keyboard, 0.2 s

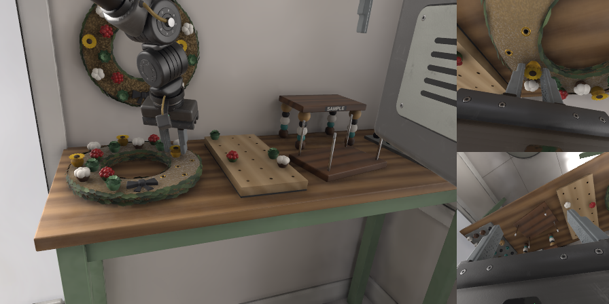R 289 -6 603, 0 100 0, -100 0 -8, 110. L -108 276 712, 6 94 34, -98 0 18, 28. Camera 328, 2 37 93, 100 -5 0

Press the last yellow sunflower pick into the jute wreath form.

L> d1 f2 z15
